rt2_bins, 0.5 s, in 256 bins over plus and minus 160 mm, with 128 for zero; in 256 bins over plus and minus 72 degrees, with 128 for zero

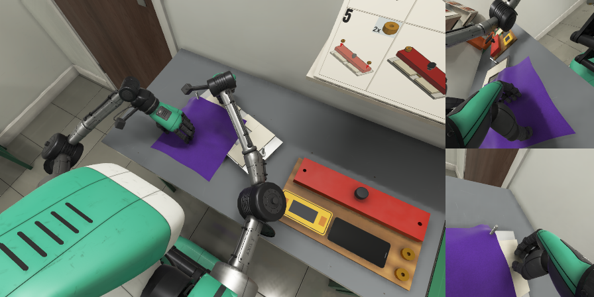R 692 117 42, 0 -1 -100, 81 58 0, 12, tips 15 34 124, 21 61 126, 4 60 125, -12 61 122, -28 63 109. L 498 182 20, 5 0 -100, -9 100 -1, 69, tips 15 -5 124, 21 -89 125, 4 -89 125, -12 -90 122, -28 -91 108. Base. Camera 250 -245 783, 33 31 -89, 52 -85 -10

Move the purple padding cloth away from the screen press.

0 128 128 128 128 128 128 224 128 128 128 128 128 128 128 128 128 128 128 128 128 128 128 129 128 123 128 128 128 71 128 128 128 128 128 128 128 128 128 128 128 128 128 128 128 128 128 128
